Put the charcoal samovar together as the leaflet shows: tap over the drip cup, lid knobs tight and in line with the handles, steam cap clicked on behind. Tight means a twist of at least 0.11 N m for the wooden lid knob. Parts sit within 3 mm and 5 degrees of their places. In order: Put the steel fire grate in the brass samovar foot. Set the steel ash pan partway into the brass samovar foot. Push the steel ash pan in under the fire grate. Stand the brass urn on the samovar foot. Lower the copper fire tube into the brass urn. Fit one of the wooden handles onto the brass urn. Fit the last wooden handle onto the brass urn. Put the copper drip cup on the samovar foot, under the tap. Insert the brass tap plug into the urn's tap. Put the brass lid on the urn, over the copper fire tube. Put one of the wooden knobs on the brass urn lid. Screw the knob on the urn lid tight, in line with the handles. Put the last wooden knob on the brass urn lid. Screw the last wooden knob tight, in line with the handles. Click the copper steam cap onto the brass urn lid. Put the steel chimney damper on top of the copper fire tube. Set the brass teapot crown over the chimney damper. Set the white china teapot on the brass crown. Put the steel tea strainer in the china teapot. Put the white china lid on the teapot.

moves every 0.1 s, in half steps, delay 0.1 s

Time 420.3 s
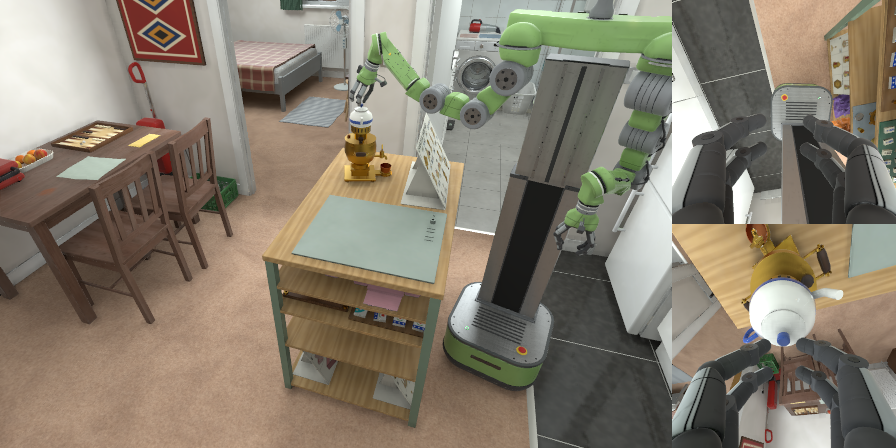C536 R521645677469593520446500416030t518477646i518523646m482522646r482477646e595629626 L695721509500600500415500553040t518528646i518472646m482472646r482528646e757676555

R511458437t500487500i500514500m500514500r500486500
R511460418i500509500
R511462410
R509464412e502476449 Le493508486
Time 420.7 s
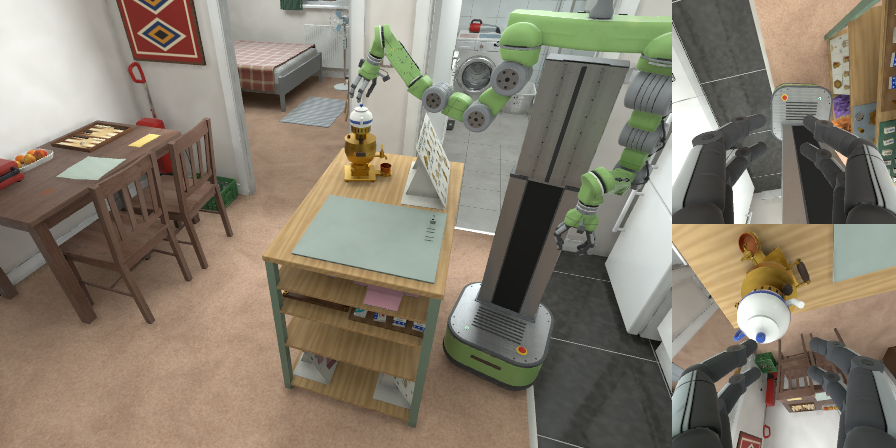C536 R522636663468592521446500416058t518463646i518537646m482537646r482463646e595626620 L695721509500600500415500553040t518528646i518472646m482472646r482528646e757676555

R510470424e505474454
R509476436e505474462 Le493506486
R509482453e501482471
R507490469e496486481 Le491508486
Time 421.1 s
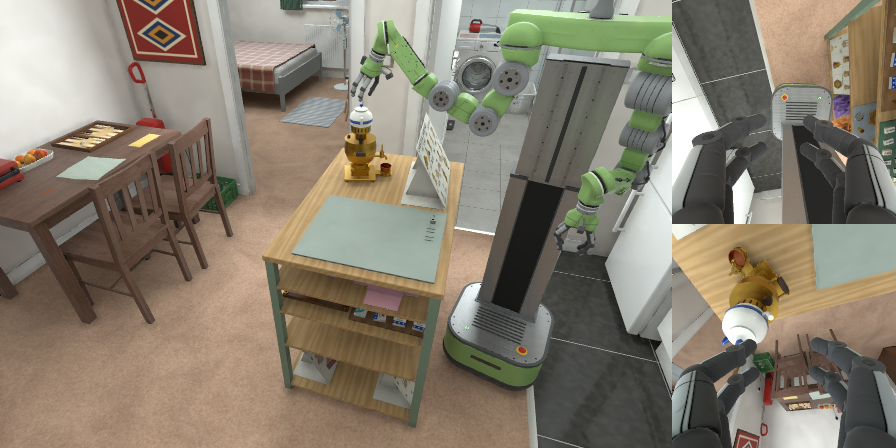C536 R523631648468593521446500416060t518462646i518538646m482538646r482462646e599621611 L695721509500600500415500553040t518528646i518472646m482472646r482528646e757676554

R506494485
R503498495500498500500
R504498499
hold
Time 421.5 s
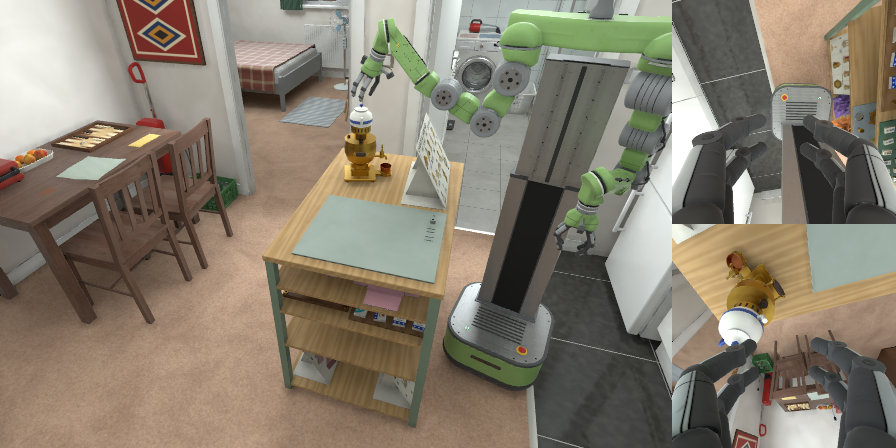C536 R523630645468593521447501415060t518462646i518538646m482538646r482462646e600620608 L695721509500600500415500553040t518528646i518472646m482472646r482528646e757676554

hold
hold
hold
hold
